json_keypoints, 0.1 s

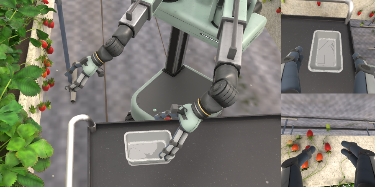R 706 -185 808, 62 -47 -62, 60 80 0, 67, tips 0 -42 146, 12 42 147, -12 42 147. L 758 316 944, 45 -45 -77, -71 -71 0, 126, tips 0 75 145, 12 -74 147, -12 -74 147. Camera 1291 592 1786, -55 -38 -74, -62 78 6
{"right": {"points": [631.2, -127.9, 882.8, 679.8, -219.5, 808.2, 732.4, -149.7, 808.0], "thumb": [0.0, -42.3, 145.8], "index": [11.5, 42.2, 146.8], "middle": [-11.5, 42.2, 146.8]}, "left": {"points": [703.5, 370.7, 1035.8, 706.2, 264.5, 943.8, 809.8, 367.6, 944.0], "thumb": [0.0, 75.1, 145.4], "index": [11.5, -74.1, 146.5], "middle": [-11.5, -74.1, 146.5]}}

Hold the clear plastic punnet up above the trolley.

{"right": {"points": [624.8, -122.4, 824.4, 684.6, -217.4, 766.8, 732.0, -155.6, 766.7], "thumb": [0.0, -39.3, 145.8], "index": [11.5, 37.2, 146.8], "middle": [-11.5, 37.2, 146.8]}, "left": {"points": [707.2, 369.9, 1011.8, 709.8, 263.8, 919.8, 813.5, 366.8, 919.9]}}
